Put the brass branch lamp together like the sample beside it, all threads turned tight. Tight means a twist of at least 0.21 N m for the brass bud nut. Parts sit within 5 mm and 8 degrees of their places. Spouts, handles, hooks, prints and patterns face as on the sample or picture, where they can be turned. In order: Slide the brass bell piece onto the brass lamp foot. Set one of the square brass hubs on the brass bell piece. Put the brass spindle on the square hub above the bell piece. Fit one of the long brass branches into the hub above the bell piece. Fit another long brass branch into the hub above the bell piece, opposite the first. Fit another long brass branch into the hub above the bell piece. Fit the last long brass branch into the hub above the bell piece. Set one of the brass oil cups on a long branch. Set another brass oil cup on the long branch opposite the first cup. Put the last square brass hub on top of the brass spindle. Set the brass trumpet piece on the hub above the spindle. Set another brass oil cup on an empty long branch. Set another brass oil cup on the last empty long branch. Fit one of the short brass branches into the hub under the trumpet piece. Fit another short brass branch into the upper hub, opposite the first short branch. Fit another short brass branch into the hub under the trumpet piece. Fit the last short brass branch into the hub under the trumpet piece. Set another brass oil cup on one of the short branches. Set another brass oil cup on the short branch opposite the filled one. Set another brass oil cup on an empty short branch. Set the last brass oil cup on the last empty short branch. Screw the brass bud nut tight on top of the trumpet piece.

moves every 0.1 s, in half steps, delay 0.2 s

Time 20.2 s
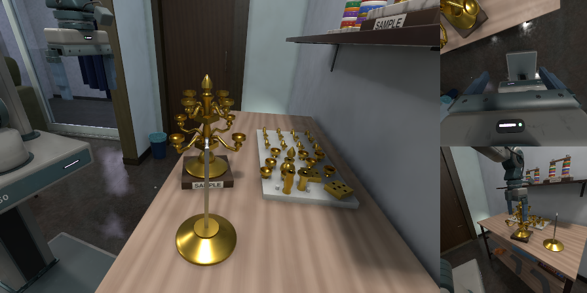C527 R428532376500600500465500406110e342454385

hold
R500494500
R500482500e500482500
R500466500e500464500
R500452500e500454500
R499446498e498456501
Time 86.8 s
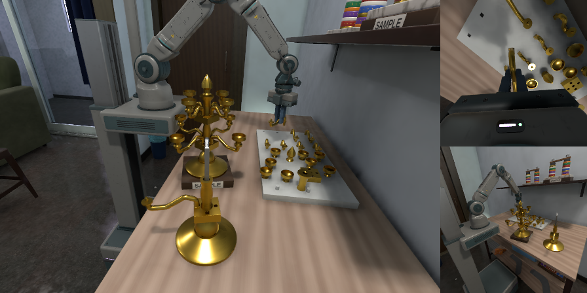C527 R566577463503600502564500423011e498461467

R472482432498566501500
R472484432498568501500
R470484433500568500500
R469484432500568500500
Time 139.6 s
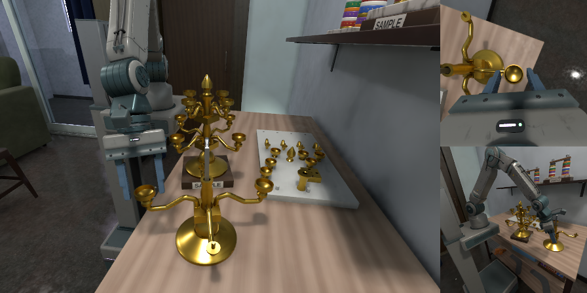C527 R467574337516592465405505470056e449458419

R499488503
R499474506
R499456510
R504442514
R520422520
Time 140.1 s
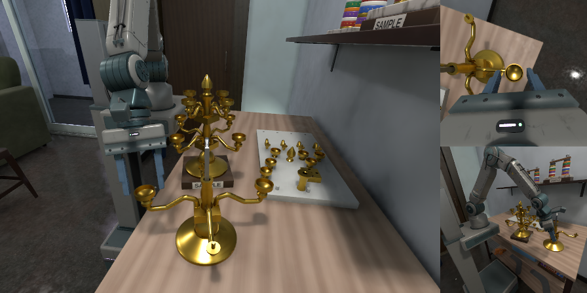C527 R466571338516592465405505470056e449457421

R543410529
R567414540
R587430548
R600452553
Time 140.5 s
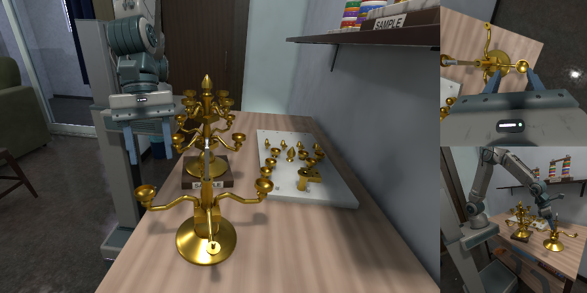C527 R473554343516592464405505470056e452450432

R607470556503500501516
R611490556
R612506557500500500500
R611518558497506499500
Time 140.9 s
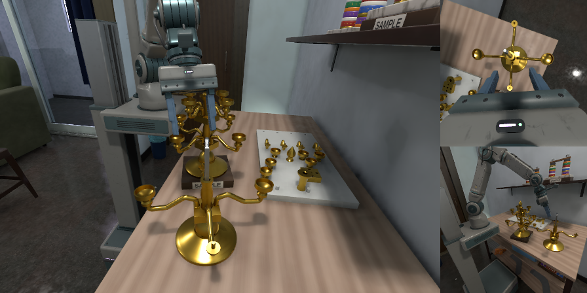C527 R494544354516592465405505470072e459445445

R608526558494510499500
R606536555492514498500
R603542554490516499500
R603546554491518501500
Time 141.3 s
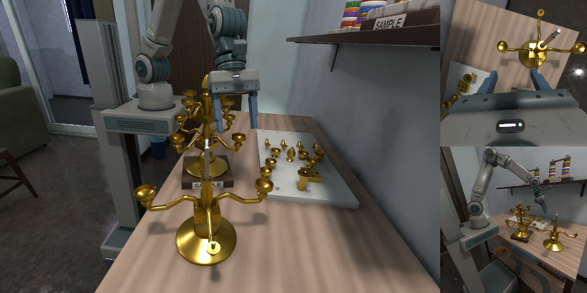C527 R517549367515591462403505474072e471447452

R600550553491518501500
R596556554491518501500
R593560553491518501500
R593562553491518501500
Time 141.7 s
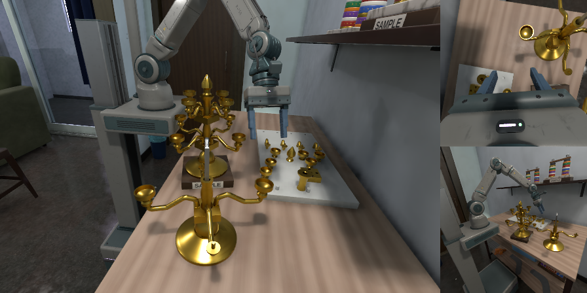C527 R539559378509589455401503487072e490455463

R590564553491518501500
R589566554491518501500
R586568553491518501500
R586572553491516501500
